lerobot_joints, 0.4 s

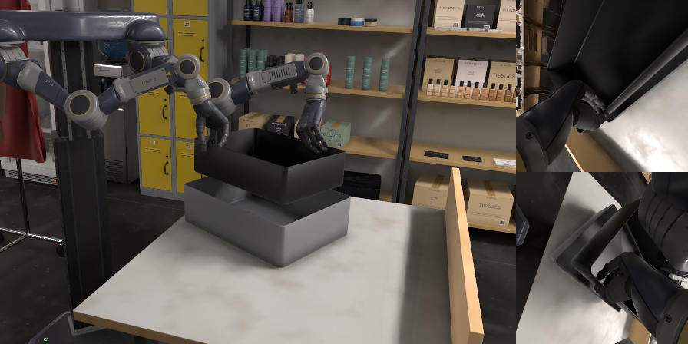R joints -44 73 -33 45 30 -90 -50, 429 278 237, 45 -27 -85, -28 86 -42, 0, tips 17 40 123, 23 54 125, 2 53 123, -12 49 121, -28 52 109. L joints 31 77 43 41 -18 -105 -133, 536 582 238, 22 41 -89, -30 89 34, 0, tips 15 -40 124, 20 -54 125, 5 -53 125, -12 -49 122, -28 -51 109. Torso joints 690. Camera 1714 -223 654, -84 43 -33, 45 89 3
{"right_j1.pos": -44.4, "right_j2.pos": 72.8, "right_j3.pos": -33.1, "right_j4.pos": 45.1, "right_j5.pos": 30.1, "right_j6.pos": -90.3, "right_j7.pos": -50.4, "right_grip.pos": 0, "right_thumb_x.pos": 16.8, "right_thumb_y.pos": 40.1, "right_thumb_z.pos": 123.1, "right_index_x.pos": 22.6, "right_index_y.pos": 54.3, "right_index_z.pos": 125.2, "right_middle_x.pos": 2.2, "right_middle_y.pos": 52.7, "right_middle_z.pos": 123.1, "right_ring_x.pos": -11.8, "right_ring_y.pos": 49.1, "right_ring_z.pos": 120.8, "right_little_x.pos": -27.6, "right_little_y.pos": 51.8, "right_little_z.pos": 109.1, "left_j1.pos": 31.4, "left_j2.pos": 76.5, "left_j3.pos": 42.6, "left_j4.pos": 41.0, "left_j5.pos": -18.2, "left_j6.pos": -105.3, "left_j7.pos": -133.2, "left_grip.pos": 0, "left_thumb_x.pos": 15.1, "left_thumb_y.pos": -40.1, "left_thumb_z.pos": 123.8, "left_index_x.pos": 20.1, "left_index_y.pos": -53.7, "left_index_z.pos": 124.8, "left_middle_x.pos": 5.3, "left_middle_y.pos": -53.2, "left_middle_z.pos": 125.2, "left_ring_x.pos": -12.1, "left_ring_y.pos": -48.5, "left_ring_z.pos": 121.6, "left_little_x.pos": -27.9, "left_little_y.pos": -50.7, "left_little_z.pos": 109.2, "t1.pos": 690.1}

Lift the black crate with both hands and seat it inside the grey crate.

{"right_j1.pos": -44.4, "right_j2.pos": 71.9, "right_j3.pos": -33.7, "right_j4.pos": 44.5, "right_j5.pos": 29.4, "right_j6.pos": -89.8, "right_j7.pos": -50.2, "right_grip.pos": 0, "right_thumb_x.pos": 15.4, "right_thumb_y.pos": 77.6, "right_thumb_z.pos": 101.1, "right_index_x.pos": 18.7, "right_index_y.pos": 32.6, "right_index_z.pos": 114.2, "right_middle_x.pos": 4.4, "right_middle_y.pos": 42.6, "right_middle_z.pos": 118.0, "right_ring_x.pos": -11.4, "right_ring_y.pos": 45.0, "right_ring_z.pos": 118.7, "right_little_x.pos": -27.6, "right_little_y.pos": 51.7, "right_little_z.pos": 109.1, "left_j1.pos": 30.4, "left_j2.pos": 75.1, "left_j3.pos": 42.4, "left_j4.pos": 41.9, "left_j5.pos": -18.2, "left_j6.pos": -104.1, "left_j7.pos": -132.8, "left_grip.pos": 0, "left_thumb_x.pos": 15.2, "left_thumb_y.pos": -80.3, "left_thumb_z.pos": 99.7, "left_index_x.pos": 19.5, "left_index_y.pos": -32.0, "left_index_z.pos": 113.8, "left_middle_x.pos": 5.1, "left_middle_y.pos": -41.1, "left_middle_z.pos": 119.1, "left_ring_x.pos": -10.8, "left_ring_y.pos": -41.5, "left_ring_z.pos": 118.2, "left_little_x.pos": -27.9, "left_little_y.pos": -50.7, "left_little_z.pos": 109.1, "t1.pos": 690.2}
